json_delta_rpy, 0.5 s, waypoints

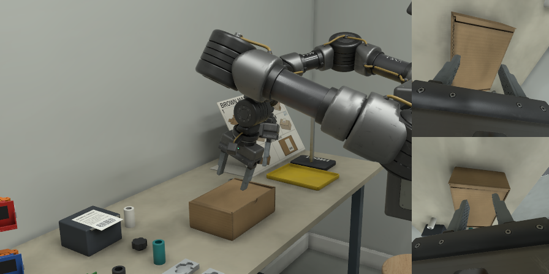R 590 -85 145, -3 32 -95, -95 -32 -7, 44. L 559 92 152, 34 -4 -94, 94 -3 34, 72. Base. Camera -123 1110 607, 58 -77 -27, -80 -60 -3

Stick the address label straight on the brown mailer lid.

{"right": {"position": {"x": 15.1, "y": 0.4, "z": 11.8}, "rotation": {"roll": -15.8, "pitch": -5.2, "yaw": 48.9}}, "left": {"position": {"x": 64.3, "y": 130.9, "z": 4.7}, "rotation": {"roll": -6.8, "pitch": -16.6, "yaw": -3.7}, "grip": 0.54}}
